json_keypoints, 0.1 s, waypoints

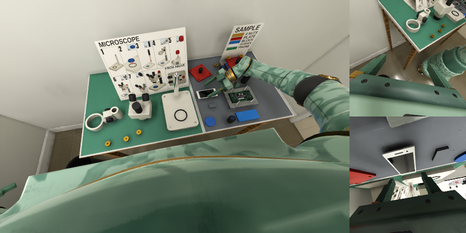R 481 -278 48, 0 72 -69, -100 0 0, 70. L 201 591 148, 53 -52 -67, -71 -71 -1, 110. Base. Camera 107 -11 619, 39 -8 -92, -19 -98 0
{"right": {"points": [481.4, -365.4, 130.9, 525.8, -278.3, 48.1, 436.1, -278.5, 48.4]}, "left": {"points": [137.7, 653.5, 228.1, 155.5, 544.7, 147.7, 247.3, 636.7, 148.5]}, "base": [0.0, 0.0, 0.000]}

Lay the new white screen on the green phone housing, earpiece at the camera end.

{"right": {"points": [480.7, -367.7, 120.1, 525.5, -280.9, 37.3, 435.8, -280.7, 37.5]}, "left": {"points": [137.3, 653.0, 228.6, 154.8, 544.8, 147.4, 247.1, 636.3, 149.3]}, "base": [0.4, 0.5, 0.000]}
